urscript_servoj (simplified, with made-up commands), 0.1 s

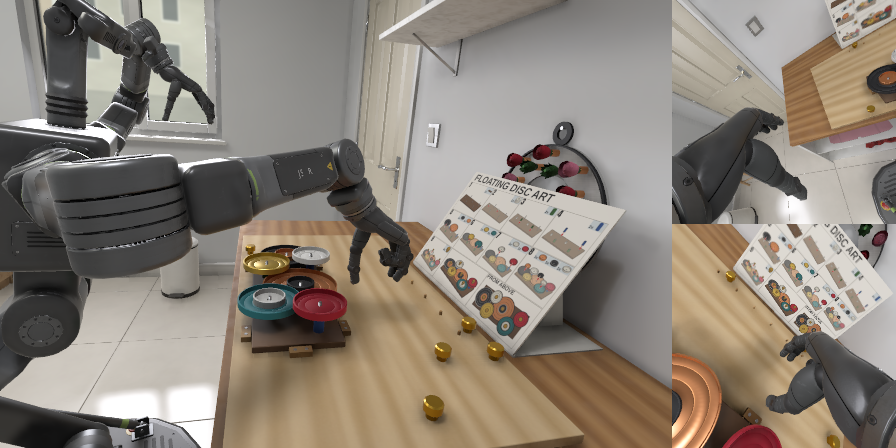R joints 123 74 -110 105 77 -63 38, 517 -388 109, -1 1 -100, 100 -6 -1, 65, tips 15 7 124, 23 86 126, 6 87 126, -10 41 66, -21 39 60. L joints 149 65 -74 124 -66 110 -115, 280 248 348, 0 0 -100, -100 0 0, 96, tips 15 12 123, 21 -106 124, 4 -106 125, -13 -107 122, -28 -104 102. Torso joints 218. Base. Camera 158 -883 372, 46 84 -27, 89 -46 7
right: servoj([2.1450, 1.2954, -1.9184, 1.8411, 1.3394, -1.1042, 0.6689])
right: rq_move(82)
right: set_thumb([0.015, 0.007, 0.124])
right: set_index([0.023, 0.086, 0.126])
right: set_middle([0.006, 0.087, 0.126])
right: set_ring([-0.010, 0.041, 0.066])
right: set_little([-0.021, 0.039, 0.060])
left: servoj([2.6037, 1.1290, -1.2919, 2.1701, -1.1587, 1.9214, -2.0067])
left: rq_move(0)
left: set_thumb([0.015, 0.012, 0.123])
left: set_index([0.021, -0.106, 0.124])
left: set_middle([0.004, -0.106, 0.125])
left: set_ring([-0.013, -0.107, 0.122])
left: set_little([-0.028, -0.104, 0.102])
set_torso([0.218])
set_base([0.000, 0.000, 0.0000])

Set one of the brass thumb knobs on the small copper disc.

right: servoj([2.1048, 1.2407, -1.9089, 1.6554, 1.3243, -1.0898, 0.6710])
right: rq_move(81)
right: set_thumb([0.016, 0.006, 0.124])
right: set_index([0.023, 0.087, 0.126])
right: set_middle([0.006, 0.088, 0.126])
set_base([0.000, 0.000, 0.0001])
